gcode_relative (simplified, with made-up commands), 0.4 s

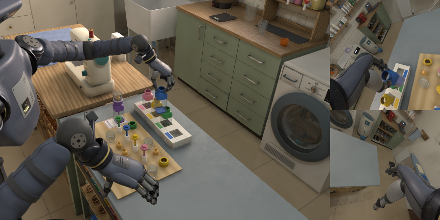R 474 -384 378, 0 0 -100, 100 0 0, 96, tips 15 -12 123, 21 106 124, 4 106 125, -13 107 122, -28 104 102. L 594 274 277, -1 -1 -100, -98 21 1, 27, tips 15 -24 124, 24 -65 125, 6 -66 125, -10 -43 56, -22 -42 51. Base. Camera 507 -902 987, 7 82 -57, 100 -6 4

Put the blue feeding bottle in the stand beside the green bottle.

T2 G91 G1 X61.9 Y-16.3 Z-55.3 A-0.4 B-0.2 C3.2 S11.5
